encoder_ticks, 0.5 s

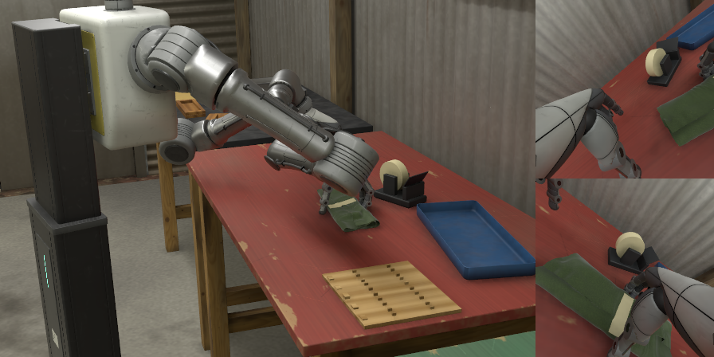R joints 42 44 -78 122 12 -95 106, 539 -152 15, 2 -1 -100, 94 -34 2, 86, tips 9 -10 133, 25 93 136, 6 93 136, -11 90 131. L joints 30 15 -36 108 15 -86 29, 625 57 74, 0 0 -100, -93 36 0, 65, tips 10 5 133, 16 -107 136, 7 -47 80, -11 -44 71. Torso joints 751. Base. Camera -512 -1651 680, 46 83 -31, 87 -50 -4
2523,2547,1160,3433,2180,968,3259,86,9,-10,133,25,93,136,6,93,136,-11,90,131,2385,2223,1643,3278,2217,1066,2379,65,10,5,133,16,-107,136,7,-47,80,-11,-44,71,751,0,0,2048

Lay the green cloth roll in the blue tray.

2523,2547,1159,3433,2180,968,3259,78,8,-10,133,25,84,136,6,84,136,-11,82,131,2385,2223,1643,3278,2217,1066,2379,65,9,5,133,16,-107,135,7,-47,80,-11,-43,71,751,0,0,2048
